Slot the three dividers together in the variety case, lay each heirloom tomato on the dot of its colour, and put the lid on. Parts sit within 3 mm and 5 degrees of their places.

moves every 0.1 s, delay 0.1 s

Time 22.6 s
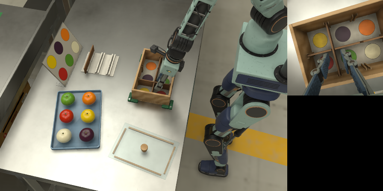C557 R515777453475597506522500598034e563627450

R500466500
R499463501500501499500
R495468507500504499500
R489476516499508499500
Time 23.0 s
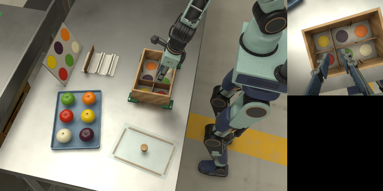C557 R515763453475597507523499597034e572619466

R481488529498514499500
R473496540498520499500e489505511
R470502544499523499500e482509510
R469503546499523499500e479511512
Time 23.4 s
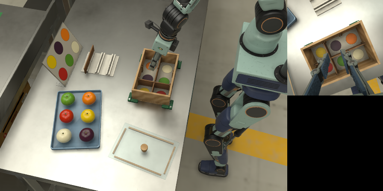C557 R508756465478597509542501591034e574619473

R471503546499523500500e479512514
R470502547499523500500e479514515
R470503546499523500500
R470503545499523500500
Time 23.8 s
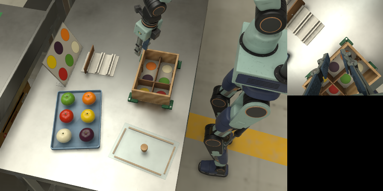C557 R493758487485598514573502568034e562626482

R470503545500523499500
R470503546499523499500
R470503545499523500500
R470503546499523500500
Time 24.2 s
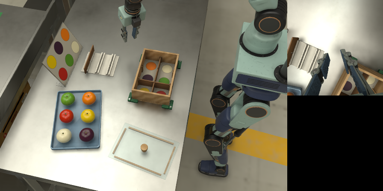C557 R482759504491598516591501543034e554633487

R470503545499523500500
R470503546500523500500
R471503545500522500500
R472502541499521500500
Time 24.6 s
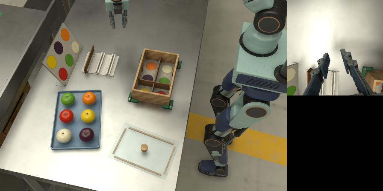C557 R469760525498599517600500508034e543647495

R477502534499517500500
R483501523500512501500
R491500512
R497499504
